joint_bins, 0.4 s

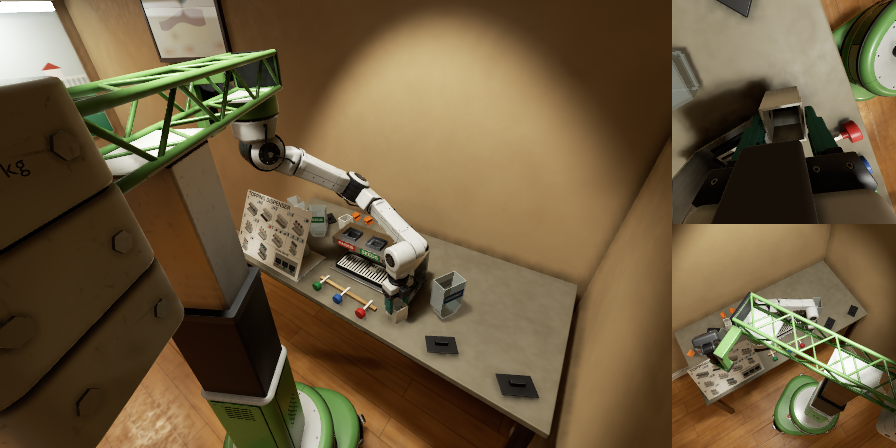R joints 48 55 104 86 -55 -76 -1, 231 -412 55, 0 0 -100, -61 79 0, 57. Torso joints 595. Base. Camera -498 -367 890, 82 16 -55, 14 -99 -8

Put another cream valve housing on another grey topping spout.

126 132 130 134 125 127 125 110 128 128 128 128
